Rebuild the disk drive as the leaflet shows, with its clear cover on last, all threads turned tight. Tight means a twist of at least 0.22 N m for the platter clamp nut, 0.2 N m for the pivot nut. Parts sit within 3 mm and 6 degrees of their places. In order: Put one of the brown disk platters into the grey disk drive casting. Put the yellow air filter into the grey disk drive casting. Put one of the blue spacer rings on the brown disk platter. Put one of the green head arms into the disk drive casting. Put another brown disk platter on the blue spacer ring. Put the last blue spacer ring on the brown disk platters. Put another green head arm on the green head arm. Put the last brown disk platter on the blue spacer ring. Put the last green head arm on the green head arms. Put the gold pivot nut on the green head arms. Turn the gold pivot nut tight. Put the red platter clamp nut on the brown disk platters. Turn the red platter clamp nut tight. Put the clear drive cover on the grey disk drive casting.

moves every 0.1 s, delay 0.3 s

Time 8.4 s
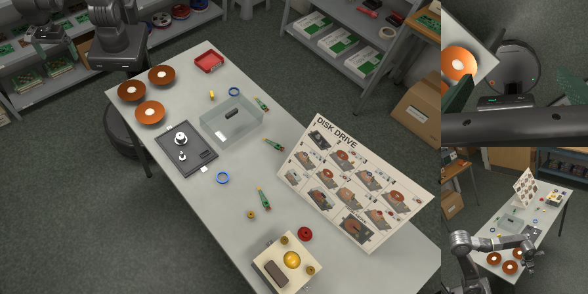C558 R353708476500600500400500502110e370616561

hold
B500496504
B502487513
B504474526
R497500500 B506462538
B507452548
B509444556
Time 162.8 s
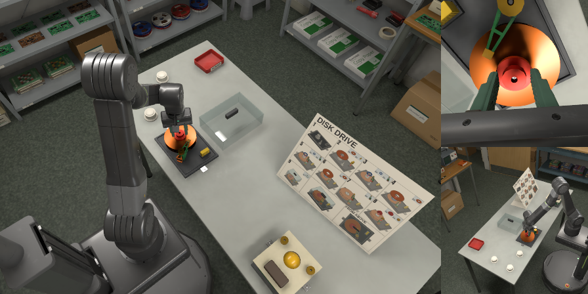C558 R463761427501600500407501464041e443628375

R500499499500445500500
R500499499500445500500
R500499499500444500500
R500500499500444500500
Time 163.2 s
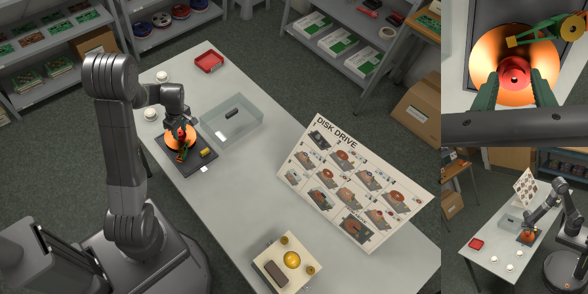C558 R464761427500600500465500406041e443628375

R500500498500445500500
R500499498500445500500
R500499499500444501500
R500499499500444501500
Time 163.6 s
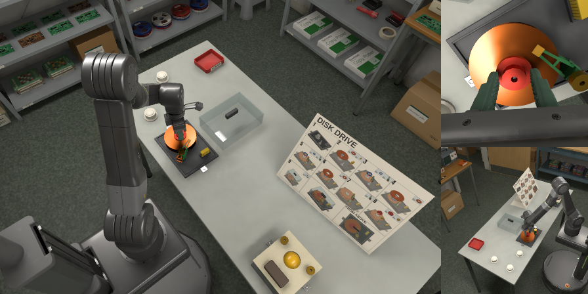C558 R463761427500600500547500412041e443628375

R501500499501445500500
R500499499501445500500
R500499499500444500500
R500499499500444500500
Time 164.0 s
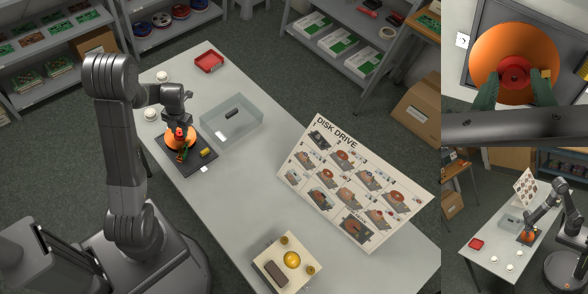C558 R463761427500600500597500477041e443628375

R500500499500445500500
R500500499500445500500
R500499499500444500500
R501499499501444500500
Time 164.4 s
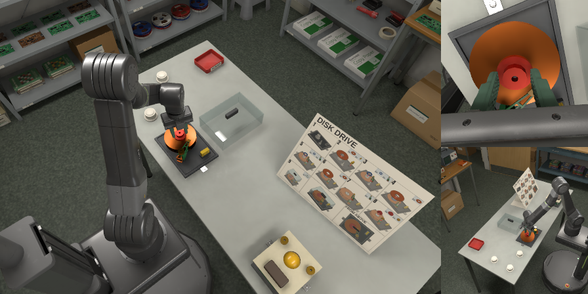C558 R463761427500600500582501557041e443628375

R501499499501445500500
R500500498500445500500
R500500499500444500500
R500499499500444500500
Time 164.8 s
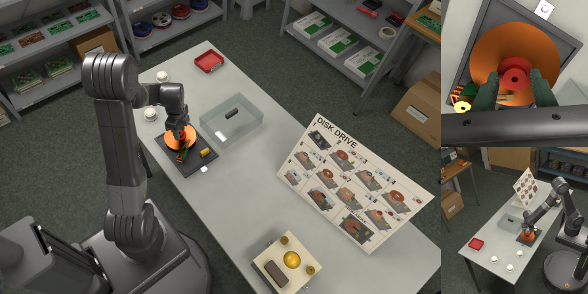C558 R463761427500600500511500599041e443628375

R500499499500449500500
R500499499500468500500
hold
hold
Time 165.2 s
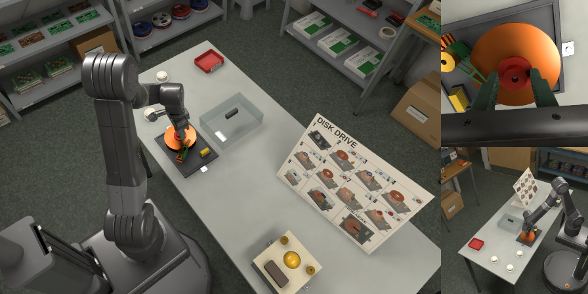C558 R463761427500600499434501575041e443628375

hold
R500500498501499500477
R500500498501502500500
R500499499500522500500
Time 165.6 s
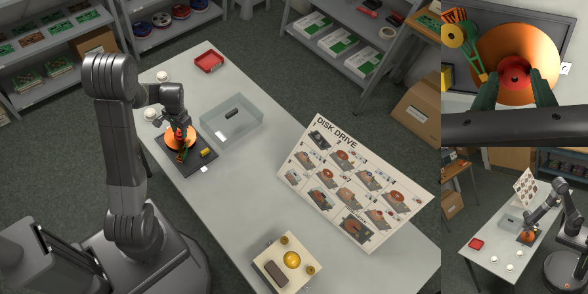C558 R463761427500600499421501561041e443629375

R500499500500544500500
R500500499500554500500
R501500498500555500500
R501500498500555500500
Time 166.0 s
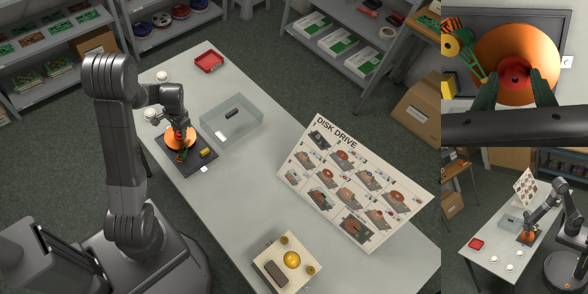C558 R463761427500600500445500584031e443628375

R501500498500555500500
R501500498500556500500
R500500498500556500500
R500500498500555500500
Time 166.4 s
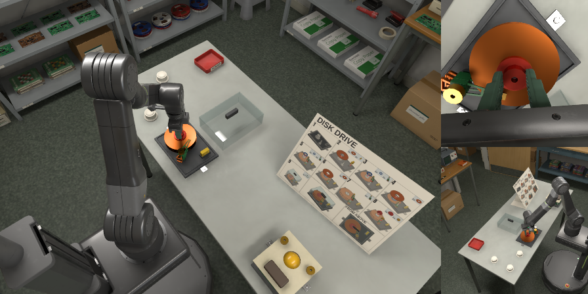C558 R463761427500600500526500597029e443628375

R500500498500555500500
R500500498500556500500
R500500498500556500500
R500500498500555500500
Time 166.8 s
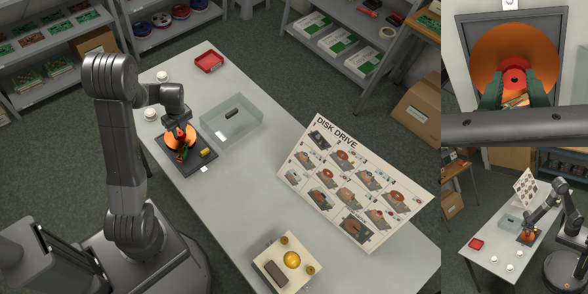C558 R463761427500600500589500545029e443628375

R500500498500555500500
R500500498500555500500
R500500498500556500500
R500500498500556500500
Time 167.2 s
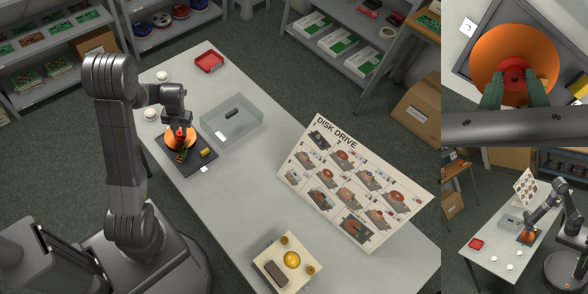C558 R463761427500600500593500463029e443628375

R500500498500555500500
R500500498500555500500
R500500498500556500500
R500500498500556500500
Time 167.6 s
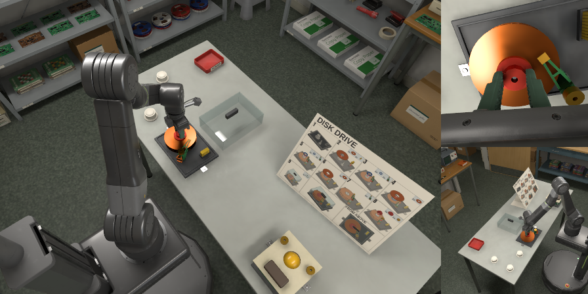C558 R464761427500600500534500406029e443628375

R500500498500555500500
R500500498500555500500
R500500498500555500500
R500500498500555500500
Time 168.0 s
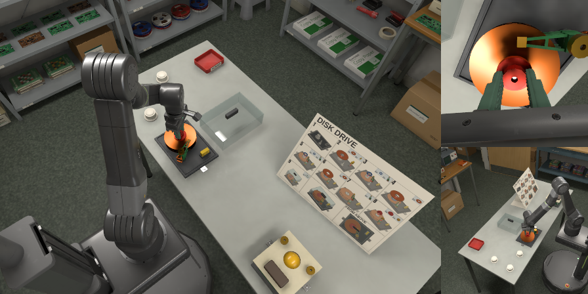C558 R464761427500600500452500412029e443628375

R500500499500552500512
R500500499500534500500
R500500499500509500500
R500500499500479500500
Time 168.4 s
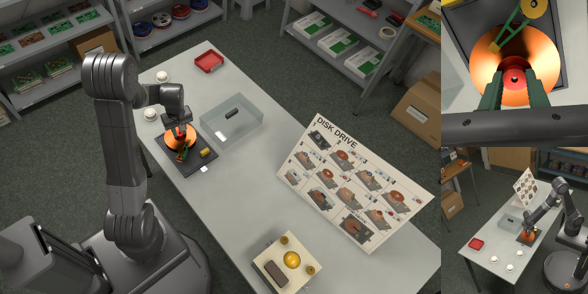C558 R463761427500600500403500475029e443629375

R500499499500456500500
R500499499500446500500
R500499499500445500500
R500500499500445500500
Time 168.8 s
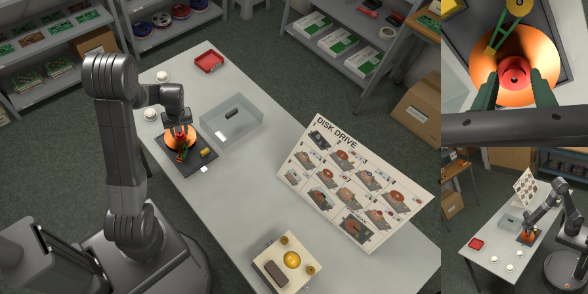C558 R463761427500600500412500453041e443629375

R501500499500444501500
R501499499500444501500
R500499499501445500500
R500499499501445500500
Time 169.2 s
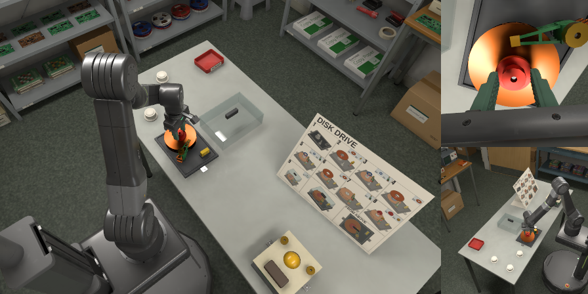C558 R463761427500600500476500403041e443629375

R500499499500444500500
R500500499500444500500
R500500499500445500500
R500499498500445500500
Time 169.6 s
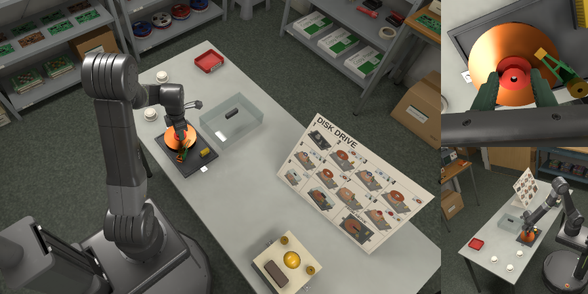C558 R463761427500600500557500418041e443628375

R500499499500444500500
R500500499500444500500
R500500499500445500500
R500499499500445500500
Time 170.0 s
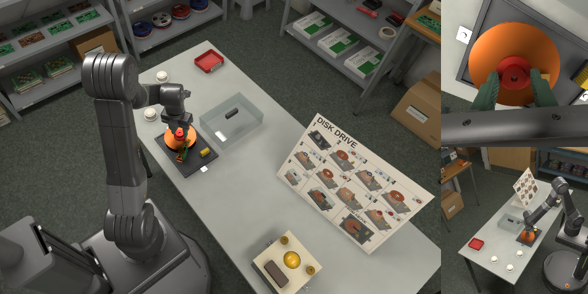C558 R463761427500600500599500488041e443629375

R501499499500444500500
R501499499501444500500
R500500499501445500500
R500499498500445500500
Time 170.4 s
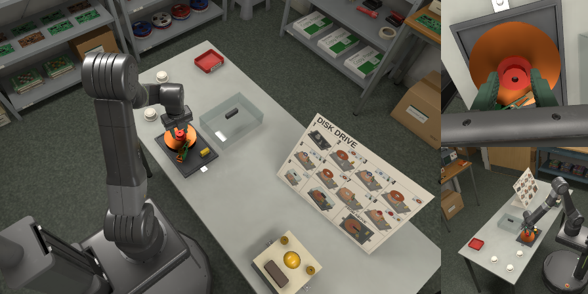C558 R463761427500600500575500567041e443629375

R500499498500444500500
R500499499500444500500
R500500499500445500500
R500500499500445500500
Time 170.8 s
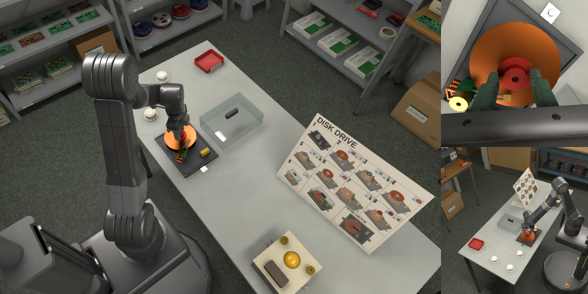C558 R463761426500600500499500600041e443629375

R501499499500448500500
R500499499500468500500
R500499499501489500500
hold
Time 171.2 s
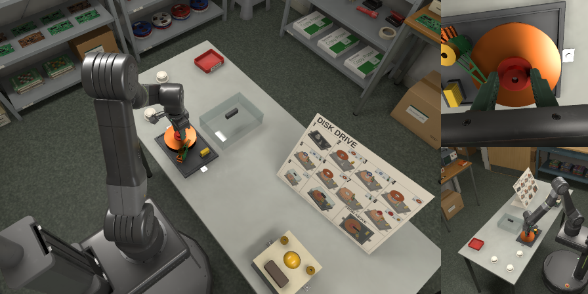C558 R463761427500600499426501568041e443629375

hold
R500500499500500500477
R500500499500502500500
R500499499500522500500
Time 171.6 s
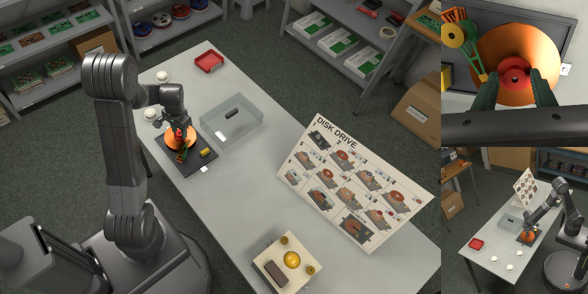C558 R463761427500600500420500560041e443628375

R501499499500544500500
R501499499500554500500
R500499498500556500500
R500499498500556500500
R500499498500555500500
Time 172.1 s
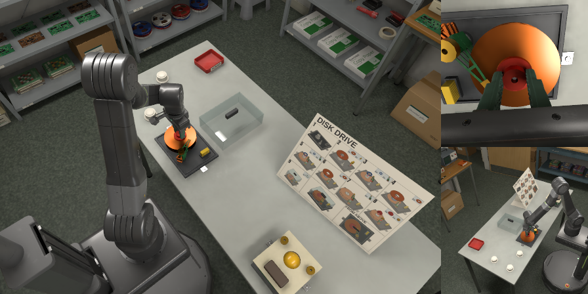C558 R463761427500600500453500588029e443629375

R500499498500555500500
R500499498500556500500
R500500498500556500500
R500500498500555500500
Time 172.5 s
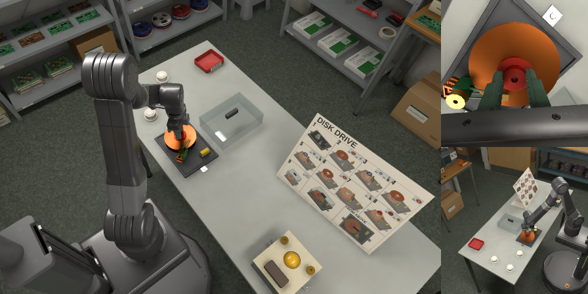C558 R463761427500600500535500594029e443629375

R500500498500555500500
R500500498500556500500
R500500498500556500500
R500500498500556500500
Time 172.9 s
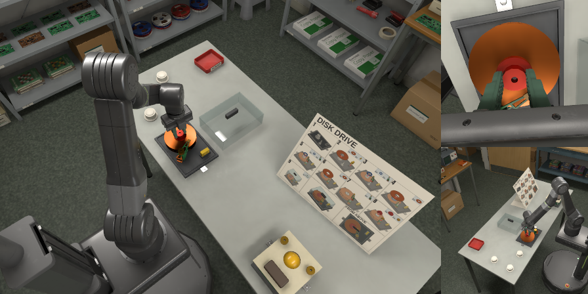C558 R463761427500600500593500536029e443629375

R500500498500556500500
R500500498500555500500
R500500498500555500500
R500500498500556500500
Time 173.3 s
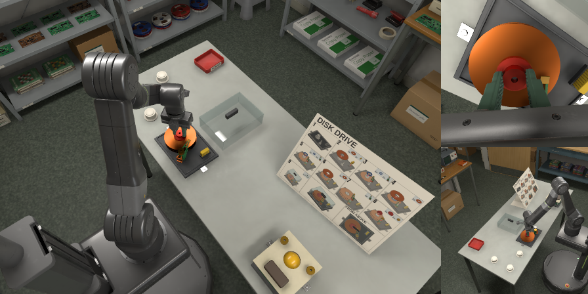C558 R463761427500600500589500454029e443629375

R500500498500556500500
R500500498500556500500
R500500498500555500500
R500500498500555500500
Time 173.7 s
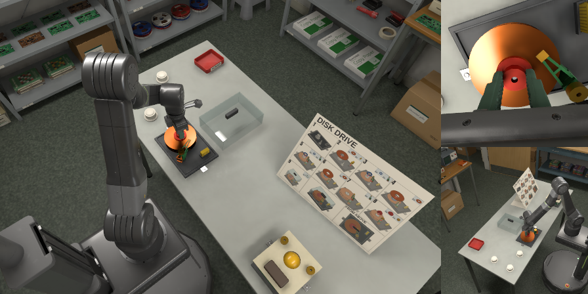C558 R463761427500600500524500403029e443629375

R500500498500556500500
R500500498500556500500
R500500498500556500500
R500500498500552500512
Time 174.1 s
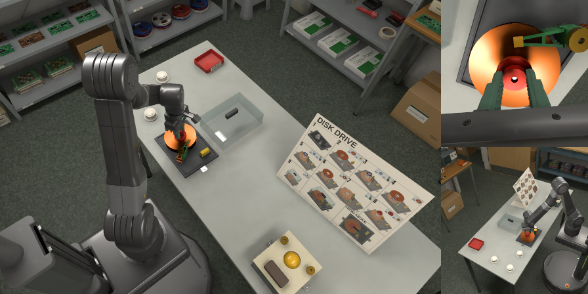C558 R463761427500600500444500417029e443629375

R500500498500533500500
R500500498500509500500
R500500499500479500500
R500499500500456500500
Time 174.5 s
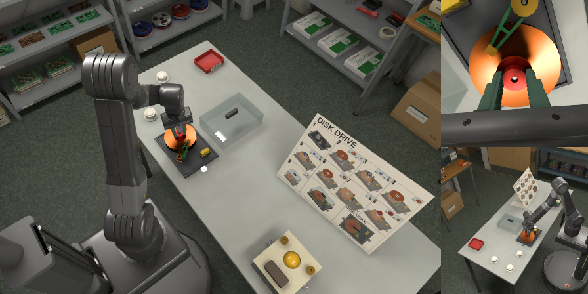C558 R463761427500600500402500481029e443629375

R500499499500446500500
R500499499500444500500
R500499499500444500500
R501499499500445500500
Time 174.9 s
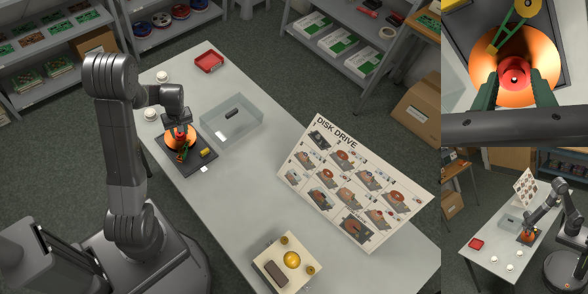C558 R463762427500600500417500445041e443629375

R501499499500445501500
R500499499500445501500
R500500499500444500500
R500500499500444500500
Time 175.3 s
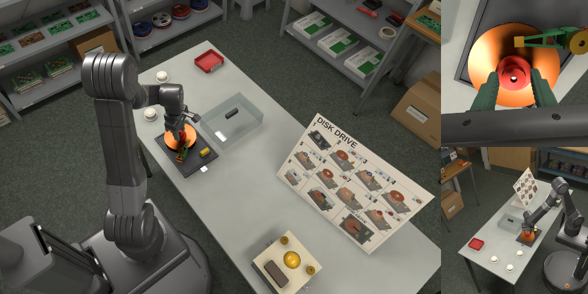C558 R463761427500600500486500401041e443629375

R500499499500445500500
R500499499501445500500
R500500499500444500500
R500500499500444500500
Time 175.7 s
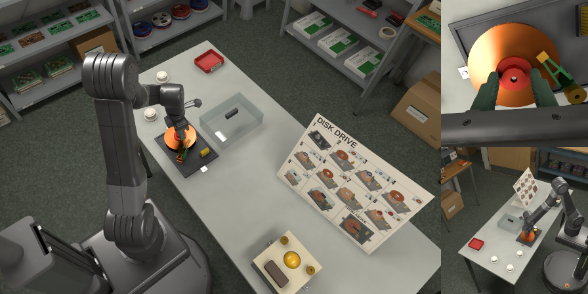C558 R463761427500600500565500424041e443629375

R500499499500445500500
R501499498500445500500
R500499498500444500500
R500499499500444500500
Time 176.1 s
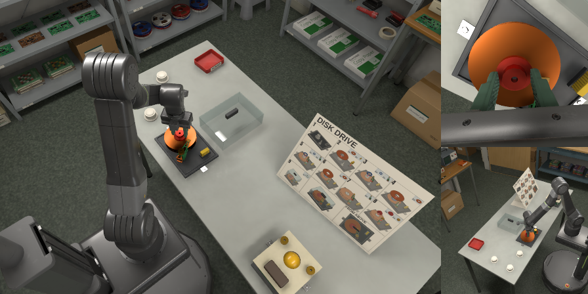C558 R463762427500600500600500499041e443629375

R500499499500445500500
R500500499500445500500
R500500499500444500500
R500500499500444500500
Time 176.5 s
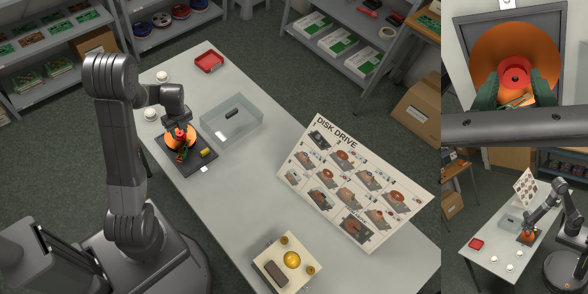C558 R463761427500600500567500574041e443629375

R501499499500445501500
R501499499500445501500
R500499499501445500500
R500499499501448500500
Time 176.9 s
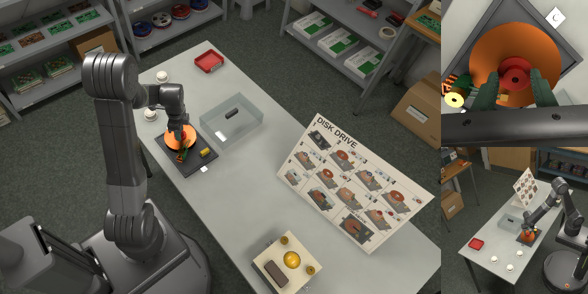C558 R463762427500600499489501599041e443629375

R500499499500468500500
R500500499500489500500
hold
hold
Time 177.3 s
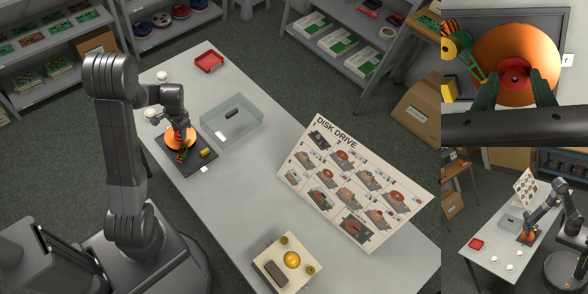C558 R463761427500600500423500564041e443629375

R500499499500499500477
R501499499500502500500
R501499499500523500500
R500500499500544500500
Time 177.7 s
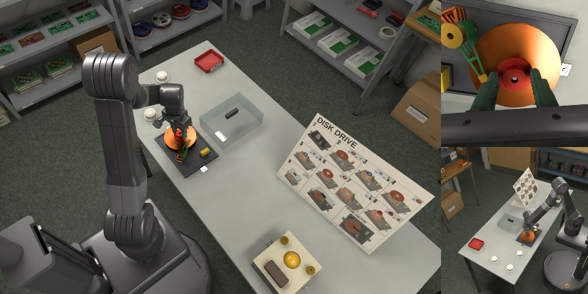C558 R463761427500600500420500560041e443629375

R500500498500553500500
R500500498500555500500
R500500498500556500500
R500500498500556500500
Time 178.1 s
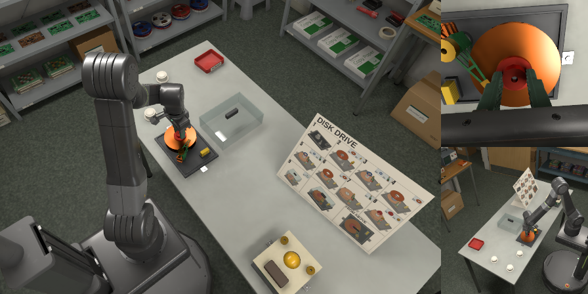C558 R463761427500600500453500588030e443629375

R500500498500556500500
R500500498500555500500
R500500498500555500500
R500500498500556500500
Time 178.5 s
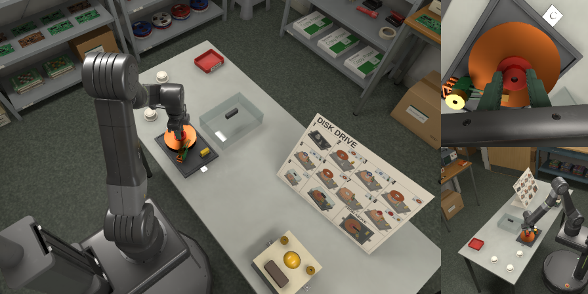C558 R463761427500600500535500594030e443629375

R500500498499556500500
R500500498499555500500
R500500498500555500500
R500500498500556500500
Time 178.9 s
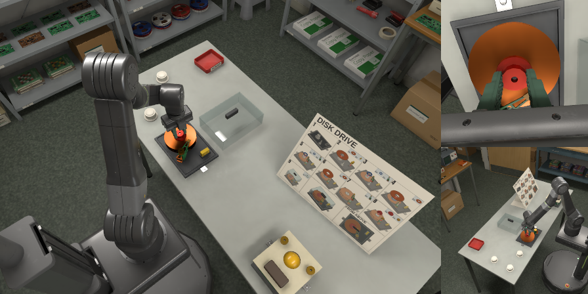C558 R463761427500600500593500536030e443629375

R500500498500556500500
R500500498500556500500
R500500498500555500500
R500500498500555500500
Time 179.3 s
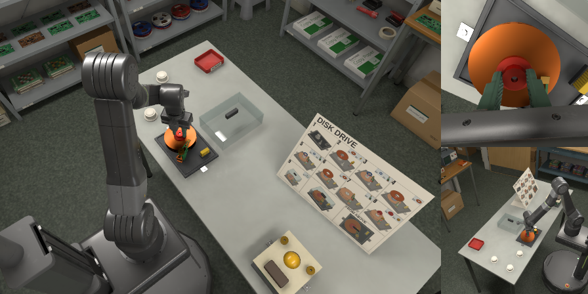C558 R463762427500600500589500454030e443629375

R500500498500556500500
R500500498500556500500
R500500498500556500500
R500500498500556500500
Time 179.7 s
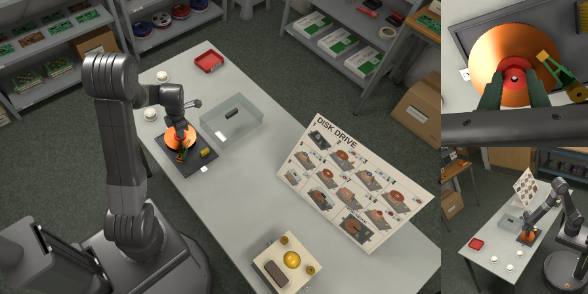C558 R463762427500600500524500403030e443629375

R500500498500555500500
R500500498500555500500
R500500498500556500500
R500500498500552500511
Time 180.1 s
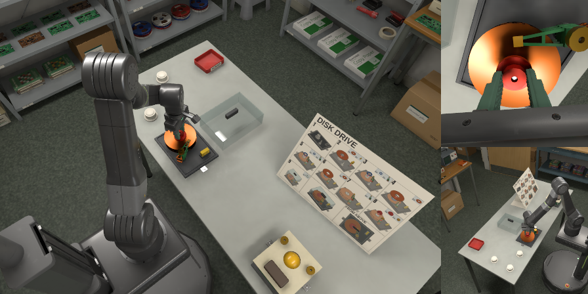C558 R463762427500600500443500418030e443629375

R500500498500533500500
R500500499500509500500
R500500499500479500500
R500499499500455500500
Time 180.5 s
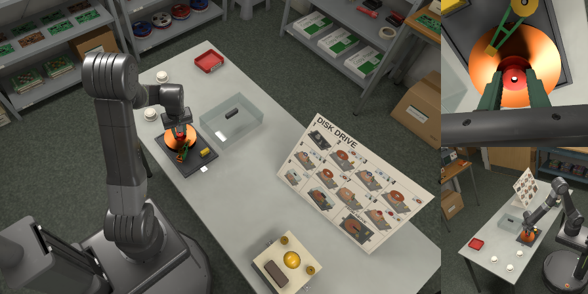C558 R463762427500600500402500481029e443629375

R500499499500445500500
R500499499500444500500
R501500499500444501500
R501499499500444501500
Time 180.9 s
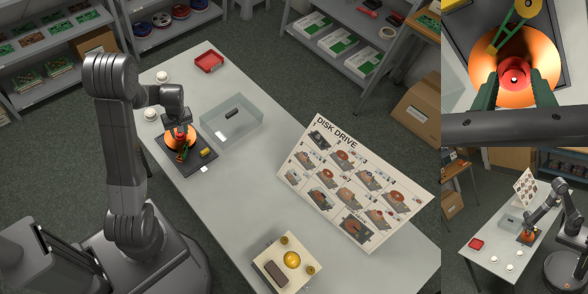C558 R463762427501600500417500444041e443629375

R500499499500444500500
R500499499501444500500
R500500499500444500500
R500500499500444500500
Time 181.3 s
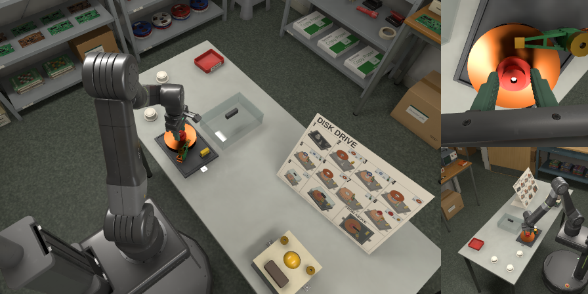C558 R464762427500600500488500401041e443629375

R500499499500443500500
R500499499500443500500
R500499499500444500500
R500500499500444500500
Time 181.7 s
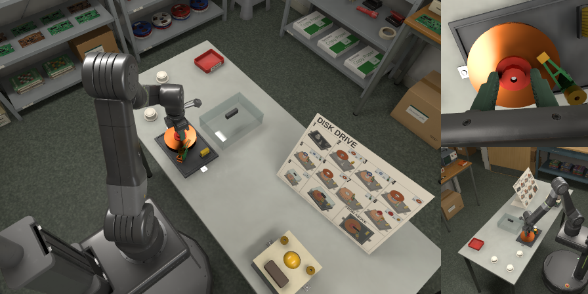C558 R463762427500600500567500426041e443629375

R500500499500444500500
R500499499500444500500
R501499499500444500500
R501499498500444500500
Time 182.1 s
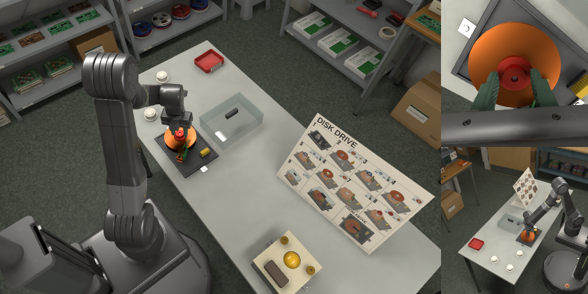C558 R463762427500600500600500503041e443629375

R500500498500444500500
R500499499500444500500
R500499499500443500500
R500499499500447500500
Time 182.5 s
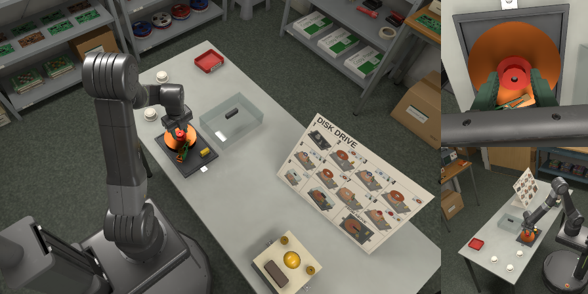C558 R463762426500600500564500577041e443629375

R500500499500468500500
R500500499500489500500
hold
hold
